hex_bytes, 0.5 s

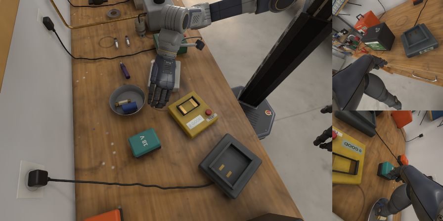R -30 499 326, -36 93 -3, 9 0 -100, 87, tips 15 -4 124, 21 98 125, 4 98 125, -12 99 122, -28 99 105. L 451 455 178, 0 100 0, 49 0 87, 96, tips 15 12 123, 21 -106 124, 4 -106 125, -13 -107 122, -28 -104 102. Camera 627, -1 89 45, 100 1 0

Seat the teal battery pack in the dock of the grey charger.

62DD509DD69C5E550F1618008008008008008008008008008008008008008008007FA803808800800800000800800800800800800800800800800800800800800800
